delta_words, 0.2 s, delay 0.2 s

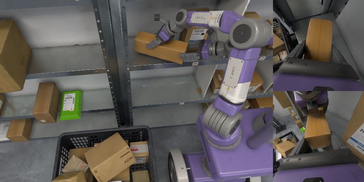R 237 686 740, -84 40 37, 40 -1 92, 76. L 76 683 809, -59 77 27, 42 1 91, 81. Camera 1666, -1 81 58, 100 1 0

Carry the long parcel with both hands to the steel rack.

R left 36 down 8 away 29 cw 10 tipleft 1 close 6 L left 21 down 8 away 56 tipaway 1 cw 11 close 5
